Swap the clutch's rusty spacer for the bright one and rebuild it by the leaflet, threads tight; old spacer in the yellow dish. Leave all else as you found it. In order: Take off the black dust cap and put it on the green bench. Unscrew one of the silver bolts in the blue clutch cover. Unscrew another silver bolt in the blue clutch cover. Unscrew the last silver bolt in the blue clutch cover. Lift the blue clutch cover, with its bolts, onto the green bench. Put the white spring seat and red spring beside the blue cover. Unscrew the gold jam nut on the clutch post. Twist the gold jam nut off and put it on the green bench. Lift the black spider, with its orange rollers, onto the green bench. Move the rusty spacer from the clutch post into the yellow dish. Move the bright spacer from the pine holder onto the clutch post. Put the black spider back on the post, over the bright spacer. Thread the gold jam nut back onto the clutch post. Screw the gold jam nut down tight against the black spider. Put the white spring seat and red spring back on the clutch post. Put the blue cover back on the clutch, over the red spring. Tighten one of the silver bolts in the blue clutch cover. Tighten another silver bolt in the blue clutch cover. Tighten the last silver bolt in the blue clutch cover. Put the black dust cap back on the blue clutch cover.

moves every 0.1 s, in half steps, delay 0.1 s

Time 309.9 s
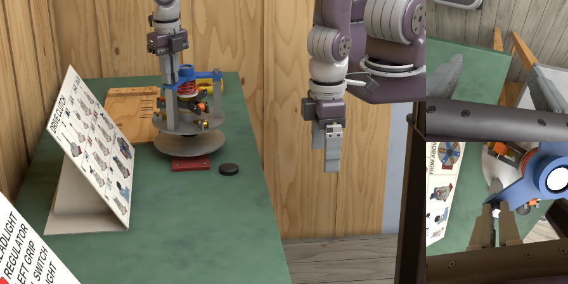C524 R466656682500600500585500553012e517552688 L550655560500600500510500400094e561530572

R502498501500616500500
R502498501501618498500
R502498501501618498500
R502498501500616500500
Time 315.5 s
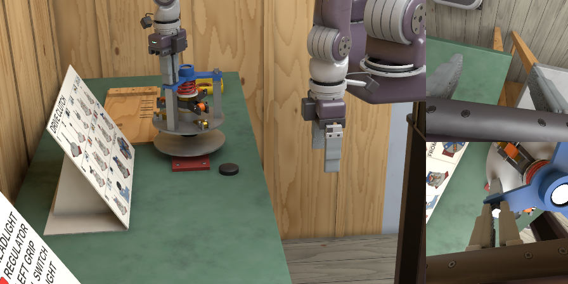C524 R466657682500600500562500579012e517552687 L550655560500600500510500400094e561530572

R501498503500508500500
R501498503500544500500
R501498503500584500500
R502498501500604500500
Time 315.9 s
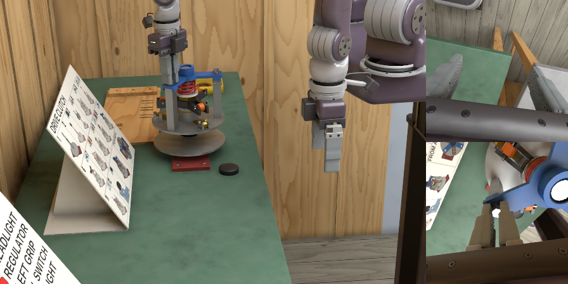C524 R466657682500600500572500569012e517552688 L550655560500600500510500400094e561530572

R502498501500610500500
R504498502500610500500
R504498502501610498500
R504498502501608498500
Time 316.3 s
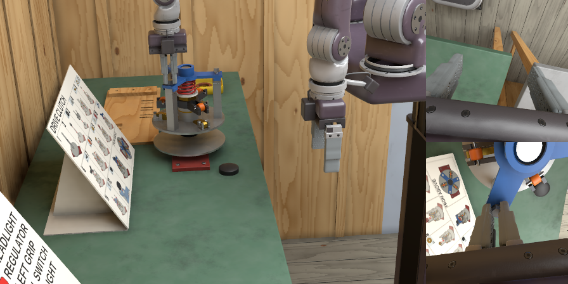C524 R466657682500600499600500497012e517552688 L550655560500600500510500400094e561530572

R504498502501608498500
R504498502501608498500
R504498502501610498500
R504498502501610498500
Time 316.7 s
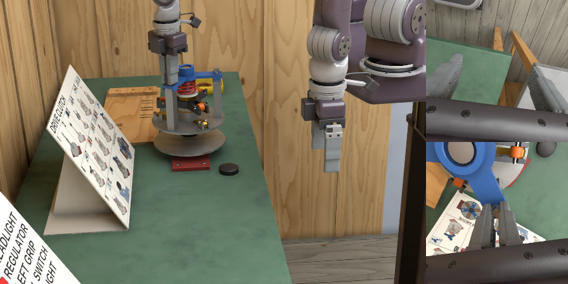C524 R466657682500600499560500420012e517552688 L550655560500600500510500400094e561530572

R504498502500610500500
R504498502500608500500
R504498502501610498500
R504498502501610498500
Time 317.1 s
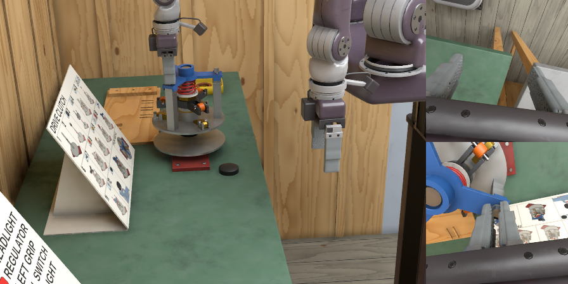C524 R466657682500600499483499401012e517552688 L550655560500600500510500400094e561530572

R504498500500608500500
R504498500500608500500
R502498501500610500500
R502498501501608498500
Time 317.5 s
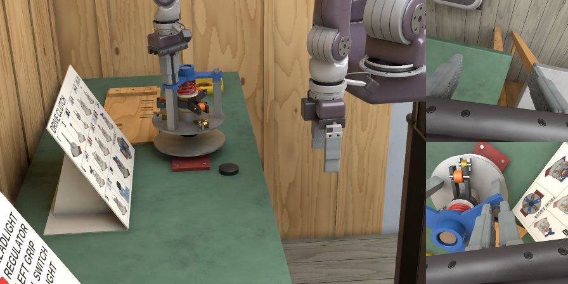C524 R466657682500600499417499444012e517552688 L550655560500600500510500400094e561530572

R502498501501608498500
R502498501502604501500
R502498501502598501500
R502498501500596500500
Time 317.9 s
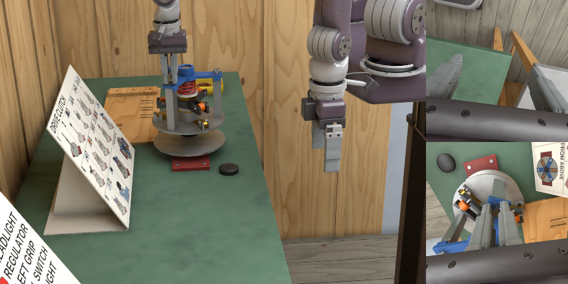C524 R466657682500600500402500518012e517552688 L550655560500600500510500400094e561530572

R502498501500590500500
R502498501500556500500
R503498499500522500500
hold
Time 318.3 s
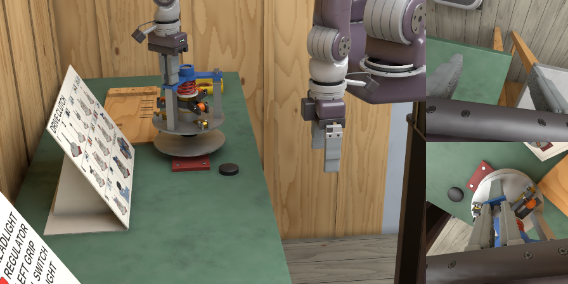C524 R466657682500600500422500563014e517552688 L550655560500600500510500400094e561530572

hold
R502498501500500500513
hold
hold
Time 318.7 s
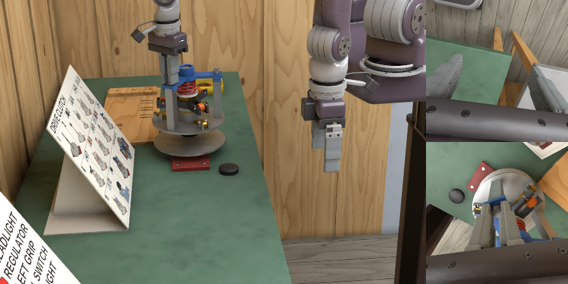C524 R466657682500600500423500564018e517552687 L550655560500600500510500400094e561530572

hold
R504496502500498500500
R504480502500490500500
R504462502500474500500
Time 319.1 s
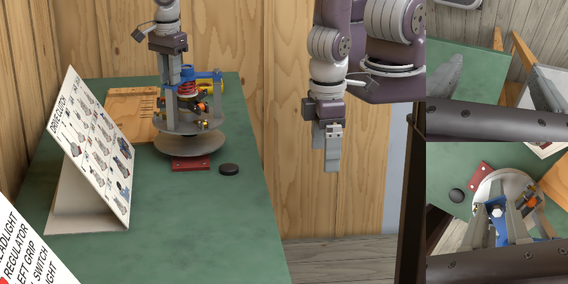C524 R466655682500600500421500562026e518551688 L550655560500600500510500400094e561530572

R511460506500440500503
R519472512498406499500
R526482516498390499500
R527486518500388500500
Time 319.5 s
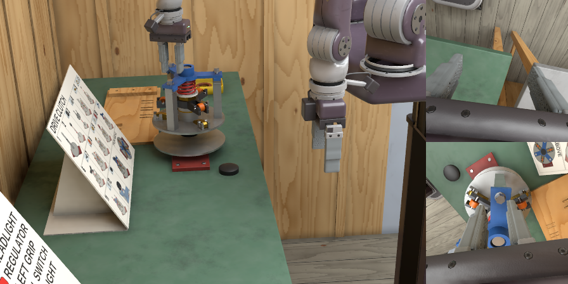C524 R469649683500600500401500516029e521547688 L550655560500600500510500400094e561530572

R528488519500388500500
R531490518498388499500
R531492518498388499500
R528492519500388500500
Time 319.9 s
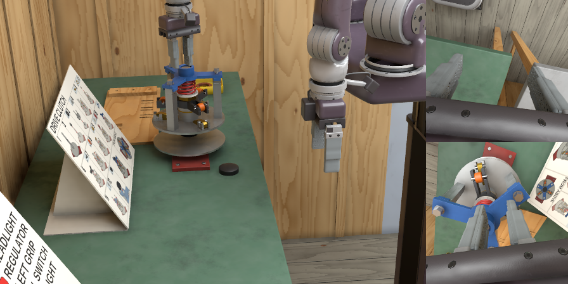C524 R475647687500600499421499438029e525543691 L550655560500600500510500400094e561530572

R528494519500388500500
R530496520500388500500
R531496518500388500500
R531496518500388500500
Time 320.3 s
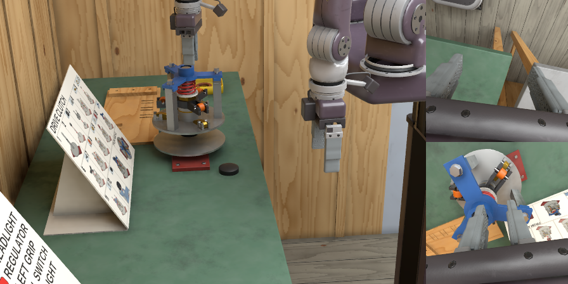C524 R481646691499600499493499400029e529540693 L550655560500600500510500400094e561530572

R529498517500388500500
R528500519500388500500
R528500519500388500500
R531502518500388500500
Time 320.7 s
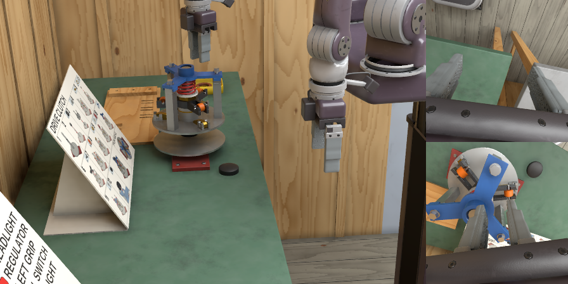C524 R487646695500600499576500435029e533537695 L550655560500600500510500400094e561530572

R531502518500388500500
R531504518500388500500
R528508519502388501500
R527512517500390500500
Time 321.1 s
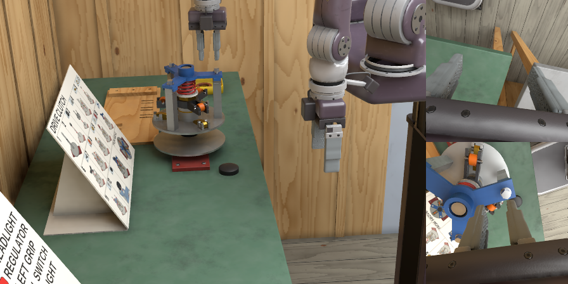C524 R493648699500600500599500512029e536536697 L550655560500600500510500400094e561530572

R520514513500404500500
R511514508499424502500
R507508504500454500500
hold
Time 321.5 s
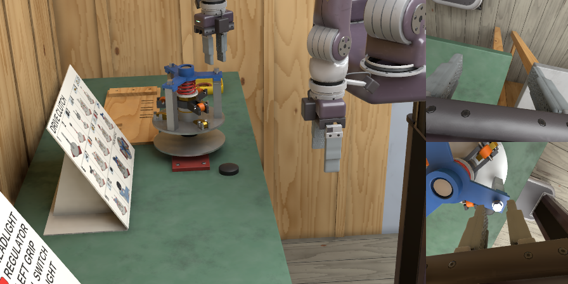C524 R496651701500600499579500562029e536536698 L550655560500600500510500400094e561530572

hold
hold
R503502499499484502494
R503506499499464502500
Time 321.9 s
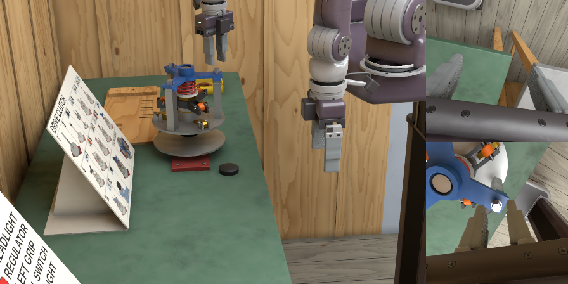C524 R496651701500600500576500565029e535537698 L550655560500600500510500400094e561530572

R503510499500446500500
R504514497500438500500
R504516497499456502500
R503516499499478502500
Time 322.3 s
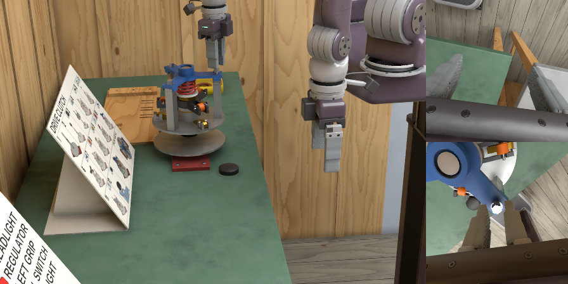C524 R496654700500600500544500590023e534538698 L550655560500600500510500400094e561530572

R504510502
R504504502500500500477
hold
hold
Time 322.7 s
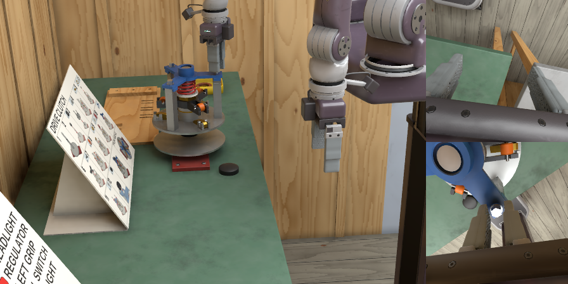C524 R496656700500600500541500591012e533539698 L550655560500600500510500400094e561530572

hold
R502498501500508500500
R502498501500548500500
R502498501500592500500
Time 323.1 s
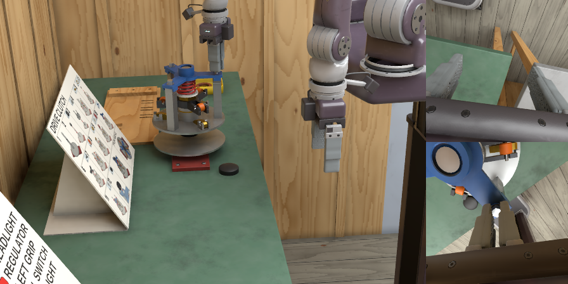C524 R496656700500600500554500584012e533539698 L550655560500600500510500400094e561530572

R502498501500614500500
R502498501500618500500
R502498501500616500500
R504498502501616498500
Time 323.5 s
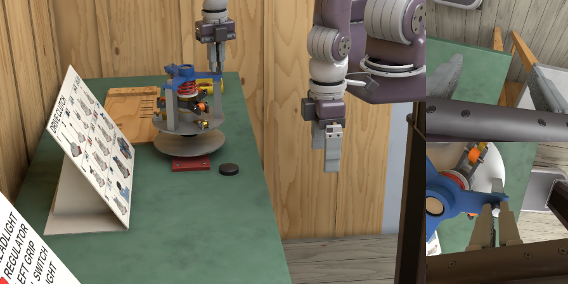C524 R496656700499600499599501515012e533539698 L550655560500600500510500400094e561530572

R504498502501618498500
R504498502501618498500
R504498500501618498500
R504498500500618500500
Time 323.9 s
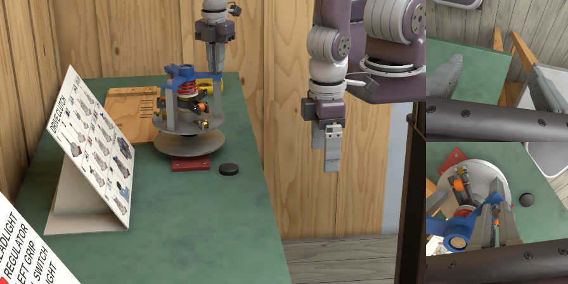C524 R496656700499600500582500442012e533539698 L550655560500600500510500400094e561530572

R506498501500618500500
R506498501499618497500
R506498501499618497500
R507498499501618498500
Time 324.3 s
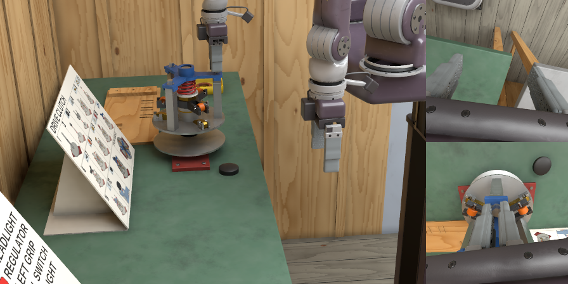C524 R496656701499600500509500400012e533539698 L550655560500600500510500400094e561530572

R507498499500618500500
R505498498498618499500
R505498498498618499500
R505498498498618499500
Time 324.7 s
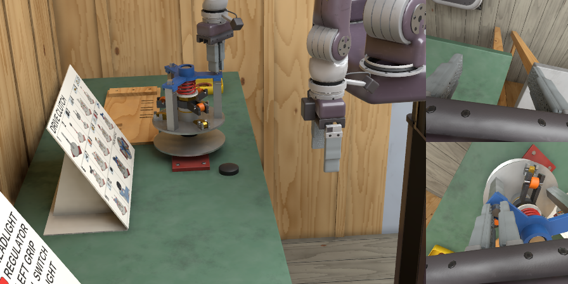C524 R496656701499600500421499438012e533539698 L550655561500600500510500400094e561530572

R504498500498618499500
R504498500499618497500
R503498499501618498500
R503498499500618500500
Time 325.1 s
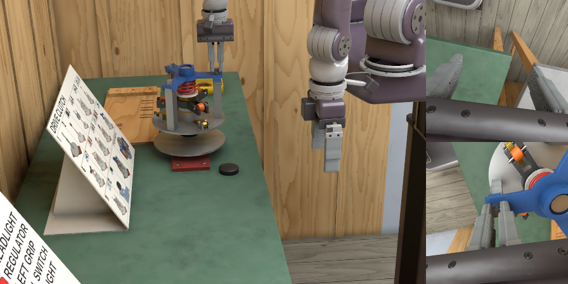C524 R496656701500600500400500509012e532539698 L550655560500600500510500400094e561530572

R503498499500618500500
R503498499500618500500
R503498499500618500500
R500498500500610500500
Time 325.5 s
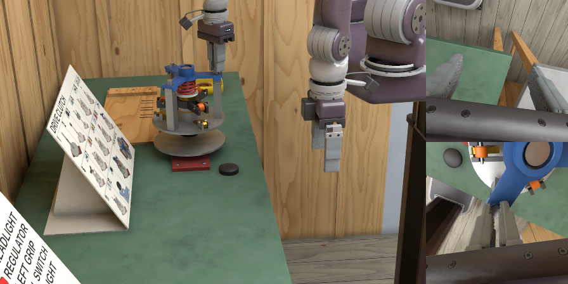C524 R496656700500600500453500588012e532539698 L550655560500600500510500400094e561530572

R500498500500570500500
hold
hold
hold
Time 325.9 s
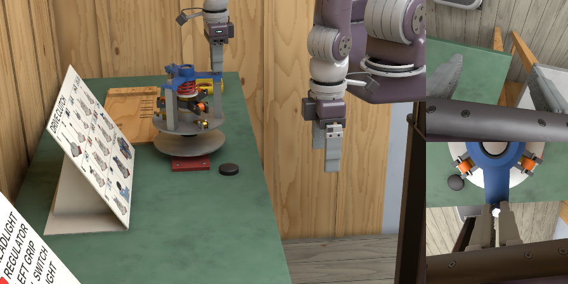C524 R496656700500600500482500598012e532539698 L550655560500600500510500400094e561530572

R502498501500500500511
hold
hold
hold
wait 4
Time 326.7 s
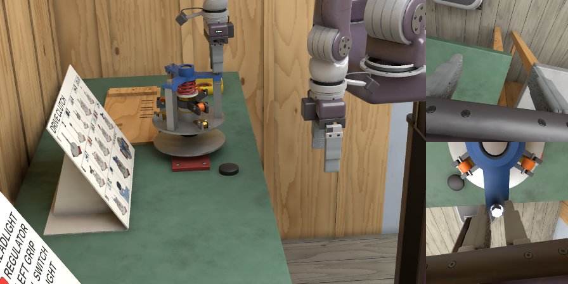C524 R496656700500600500482500598023e532539698 L550655560500600500510500400094e561530572

R502500501500474500500
R502498501500428500500
R502498501500394500500
R502498501499384502500
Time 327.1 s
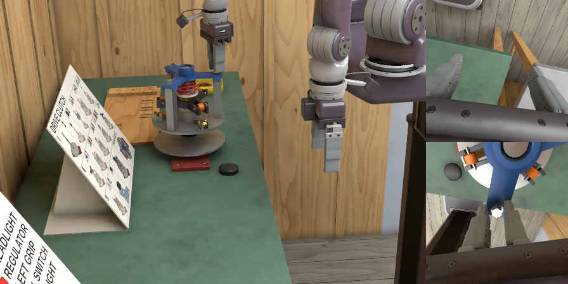C524 R496656700500600500440500580023e532539698 L550655560500600500510500400094e561530572

R503500499499382502500
R502498501500382500500
R502498501500382500500
R502498501500384500500
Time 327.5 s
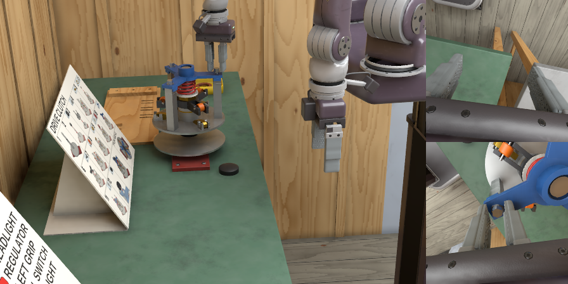C524 R496656700500600500400500506023e532539698 L550655560500600500510500400094e561530572

R502500501500382500500
R502498501500382500500
R502498501498382499500
R502498501498382499500
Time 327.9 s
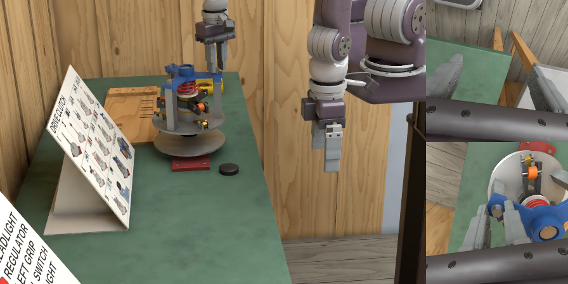C524 R496656700500600500424500435023e532539698 L550655560500600500510500400094e561530572

R502500501499382502500
R504500500499382502500
R504498500500382500500
R502498501500384500500
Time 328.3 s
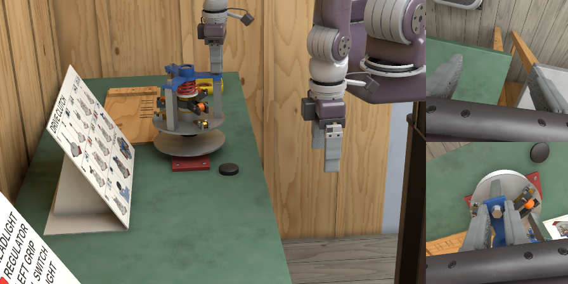C524 R496656700500600499501499400023e532539698 L550655560500600500510500400094e561530572

R500498500500384500500
R502498501500382500500
R502498501499382502500
R504498502499382502500
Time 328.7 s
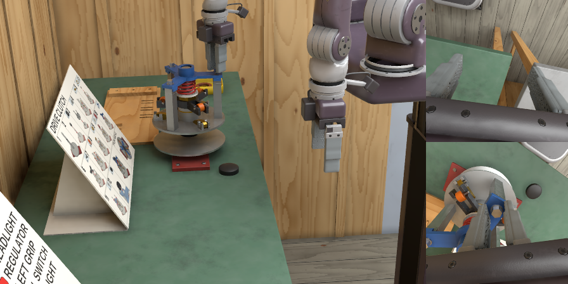C524 R496656700500600499583500445023e532539698 L550655560500600500510500400094e561530572

R504500502500382500500
R502500501500382500500
R500498500499382502500
R502498501499382502500
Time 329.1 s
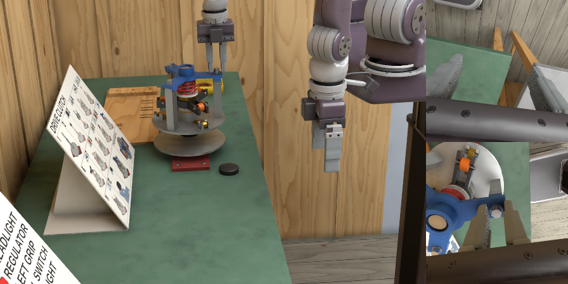C524 R496656700500600500598500518023e532539698 L550655560500600500510500400094e561530572

R504498502499408502500
R502498501500454500500
R502498501500488500477
hold
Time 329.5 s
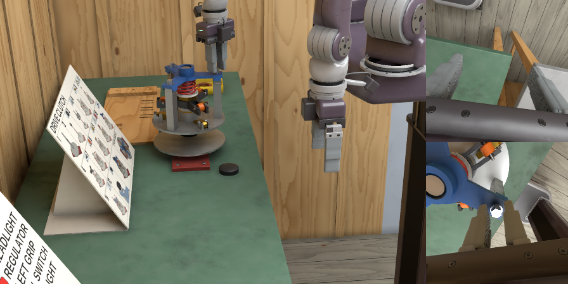C524 R496656700500600500576500566023e532539698 L550655560500600500510500400094e561530572

hold
hold
R502500501500528500500
R502500501500574500500
